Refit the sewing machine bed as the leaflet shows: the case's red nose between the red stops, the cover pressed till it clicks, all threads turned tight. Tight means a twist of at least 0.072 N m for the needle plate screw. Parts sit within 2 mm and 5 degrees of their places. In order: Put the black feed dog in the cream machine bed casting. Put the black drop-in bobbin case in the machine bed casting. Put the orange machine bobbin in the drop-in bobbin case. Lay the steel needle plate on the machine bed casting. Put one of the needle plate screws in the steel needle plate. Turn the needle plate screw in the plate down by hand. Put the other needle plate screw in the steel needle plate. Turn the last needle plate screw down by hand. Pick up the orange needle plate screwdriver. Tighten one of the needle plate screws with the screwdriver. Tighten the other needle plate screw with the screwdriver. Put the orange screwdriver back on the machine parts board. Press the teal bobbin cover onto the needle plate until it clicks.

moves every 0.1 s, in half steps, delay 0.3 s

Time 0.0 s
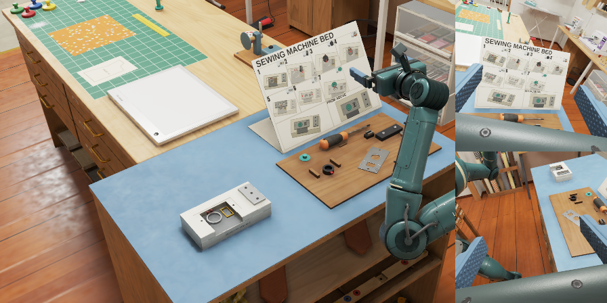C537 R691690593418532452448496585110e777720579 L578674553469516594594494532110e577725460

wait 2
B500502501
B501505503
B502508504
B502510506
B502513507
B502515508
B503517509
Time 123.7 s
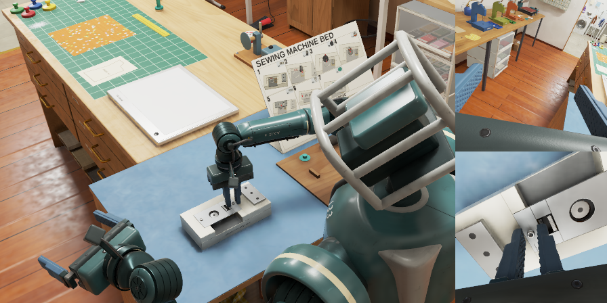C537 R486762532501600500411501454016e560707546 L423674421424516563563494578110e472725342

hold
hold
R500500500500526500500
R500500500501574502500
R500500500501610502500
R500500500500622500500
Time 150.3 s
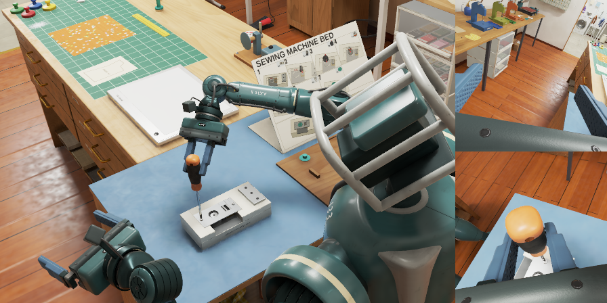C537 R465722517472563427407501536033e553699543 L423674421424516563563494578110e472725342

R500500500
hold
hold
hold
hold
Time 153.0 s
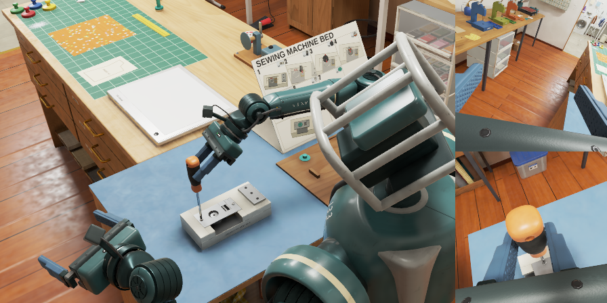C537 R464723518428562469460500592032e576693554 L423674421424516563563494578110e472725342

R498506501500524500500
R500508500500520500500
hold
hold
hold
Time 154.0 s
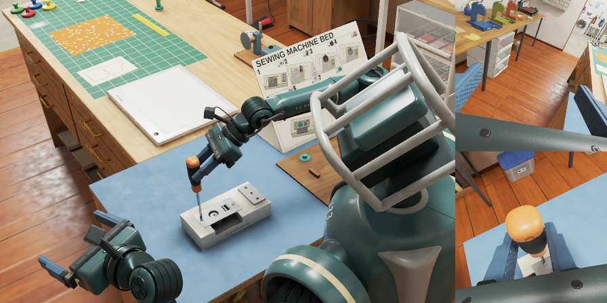C537 R464723518425562476470500595033e577690554 L423674421424517563563494578110e472725342

R549494530500440497500
R551498528499436498500
R555500527498438501500
R555500527498450501500
R547504527499464498500
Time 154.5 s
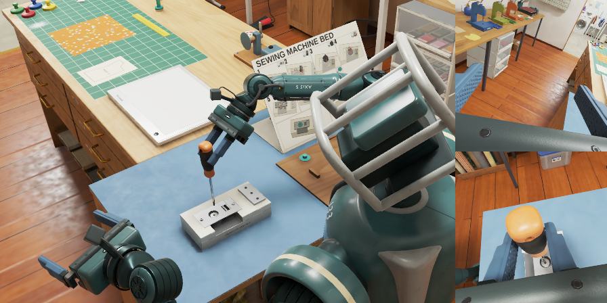C537 R474717524440563450437501577032e581694555 L423674421424516563563494578110e472725342

R532510518500480497500
R520514509502490499500
R511512504
hold
hold
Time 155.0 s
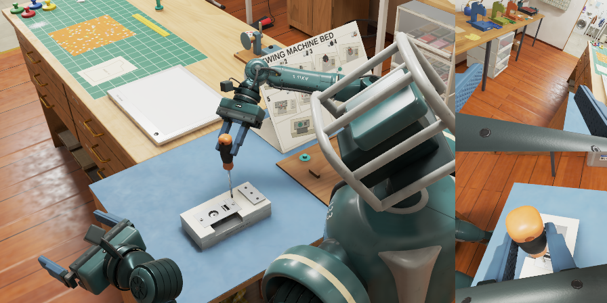C537 R485718530460562433415502552032e579698555 L423674421424516563563494578110e472725342

hold
R498502501
R500506503498500501500
R498508501
R498510501498500501500
R498510501
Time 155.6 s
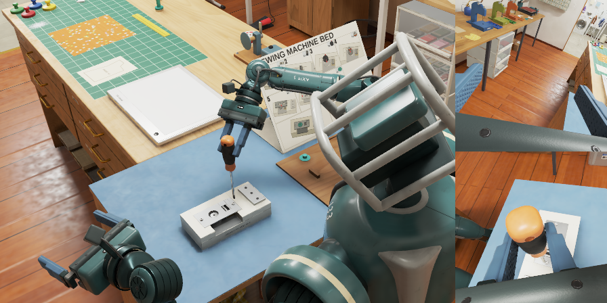C537 R486719531461563433414501551032e580699555 L423674421424516563563494578110e472725342

R498510501
R498508501
R500510500
R500510500
R500510500
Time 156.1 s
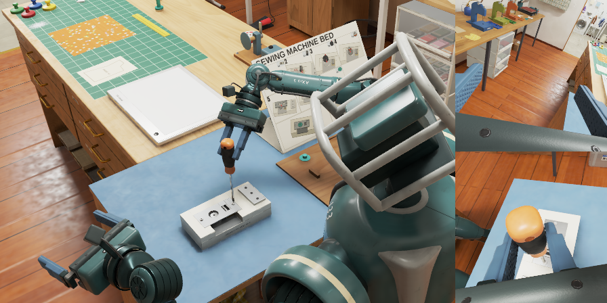C537 R485722531461562432414501551032e580700555 L423674421424516563563494578110e472725342

R500510500
R500500500500500500500
R501500502
hold
hold
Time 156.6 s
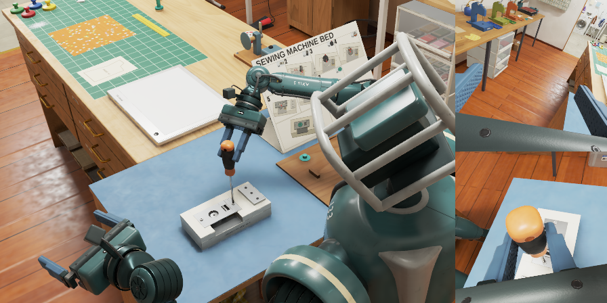C537 R485723531460562432414501551032e580701555 L423674421424516563563494578110e472725342

R500500500
hold
R501500502500502500500
R501502502500514500500
R498506501502530499500
R498508501502538499500
R498510501502538499500
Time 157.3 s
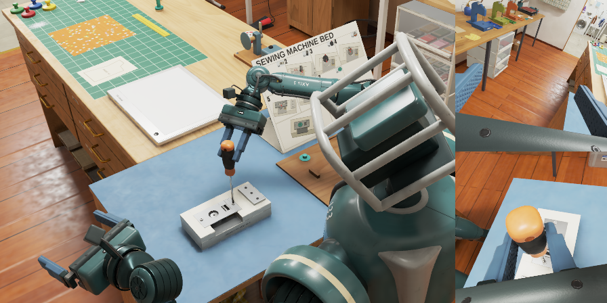C537 R485723531460561432414501551032e581701555 L423674421424516563563494578110e472725342

R500510500502538499500
R498512504500538497500
R500512503500538497500
R500510503500538497500
R500512503500538497500
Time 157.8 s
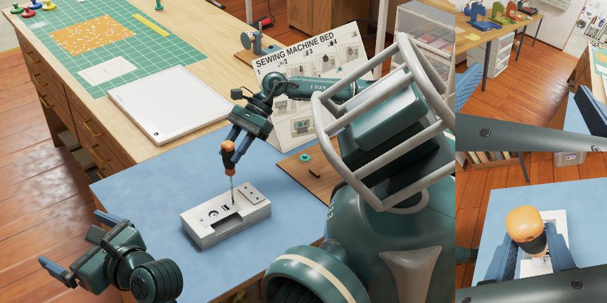C537 R485723531441561448434500575032e592701557 L423674421424516563563494578110e472725342

R498512504499538496500
R497512503501540494500
R501512502500540497500
R501512502500538497500
R500510503499538496500
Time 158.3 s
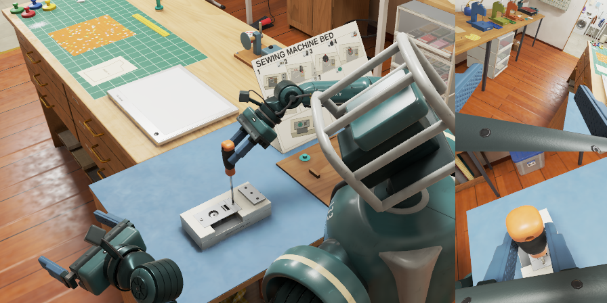C537 R485723532426561470463500593032e600697557 L424674421424516563563494578110e472725342

R500510503499538496500
R500510503499540496500
R501512504497540497500
R501510504497540497500
R501510504497540497500
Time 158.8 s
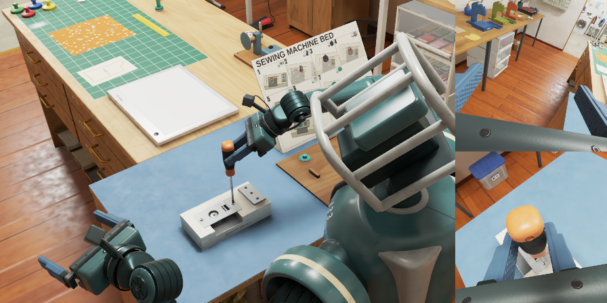C537 R485723532421561497497500600032e600694557 L423674421424516563563494578110e472725342

R500512503499540496500
R500510503499540496500
R501510504497540497500
R501510502499532498500
R501510502499522498500
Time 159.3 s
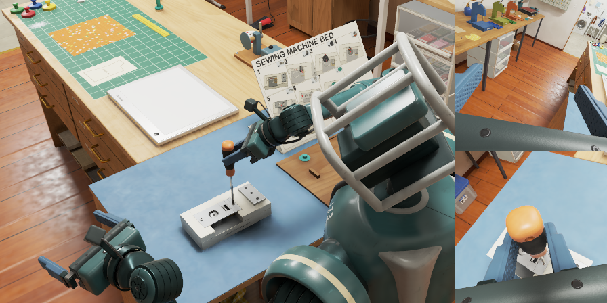C537 R485723533424561524531500595032e592694557 L423674421424516563563494578110e472725342

R500500500500492500500
hold
hold
hold
hold
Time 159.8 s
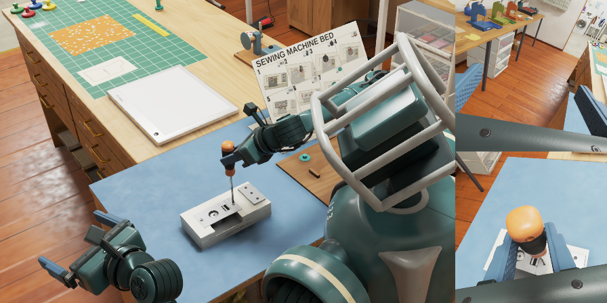C537 R485723533430561538548500588032e584694556 L423674421424516563563494578110e472725342

R497502503499506498500
R501504502500518500500
R501506502500524500500
hold
hold
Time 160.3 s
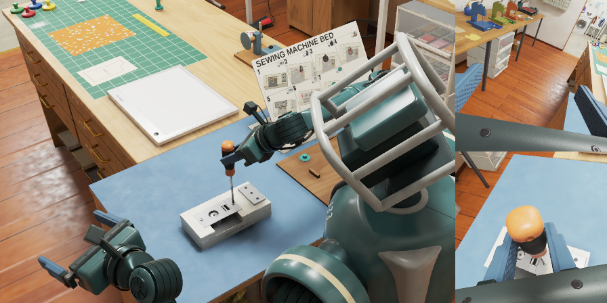C537 R485723533430561536546500589032e585695556 L423674421424516563563494578110e472725342

hold
R500492503
R504482505
R517470515502500493500
R538460531507498487500
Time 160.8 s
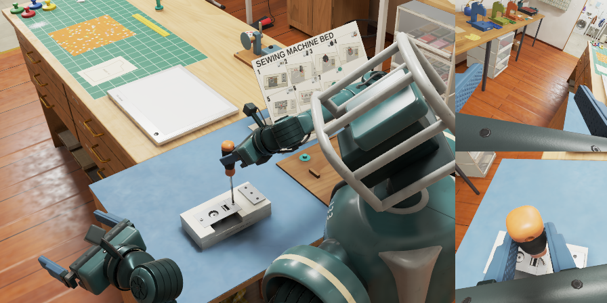C537 R485723533433561543554500584032e581695556 L423674421424516563563494578110e472725342

R565478553508494475500
R578508571508490465500
R586522582509486457500
R590528584510484451500e580488500
R593530581508480450500e570488495
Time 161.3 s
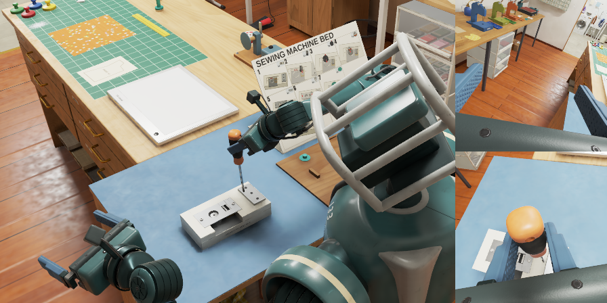C537 R492718540439566544552492585033e588691557 L423674421424516563563494578110e472725342

R588530575507478448500e552494494
R583530572506478447500e535498495
R580528574503478446500e525494496
R579530573500476446500
R578528571499476447500
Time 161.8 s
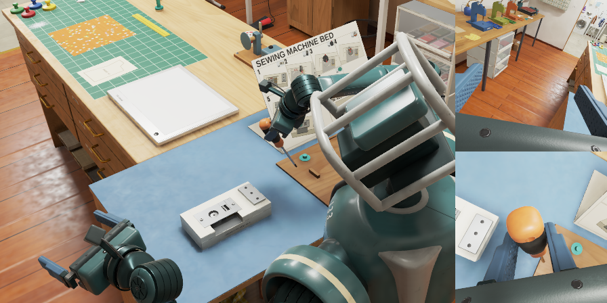C537 R515725561464584542529468590033e607689556 L423674421424516563563494578110e472725342

R578530568499474447500
R578530568496474447500
R580532571492474448500
R581536576490476449500
R583548575488476450500
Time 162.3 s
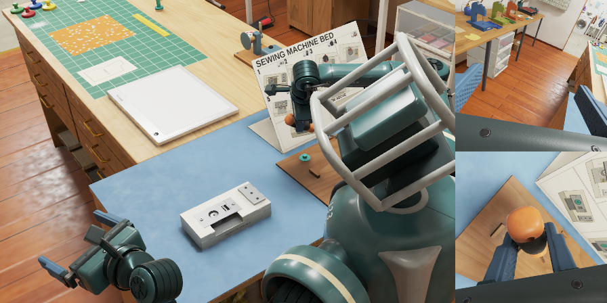C537 R536733580499593538492462592032e612688556 L423674421424516563563494578110e472725342

R581558569488476453500
R566572560489480458500e480514503
R549580548490484465500e473518504
R528580526492486473500e467524506
R510576512492490481500e464526503
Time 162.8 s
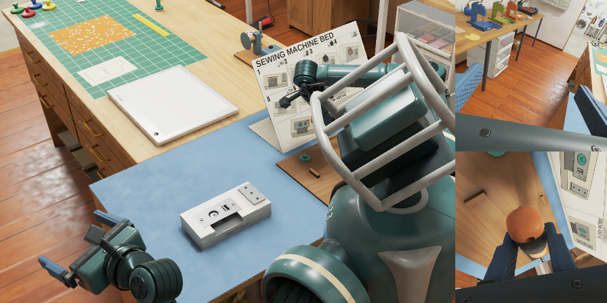C537 R557744599533589532458483589032e611691556 L423674421424516563563494578110e472725342

R500562503496494488500
R497546500
R499530498
R500518500
hold
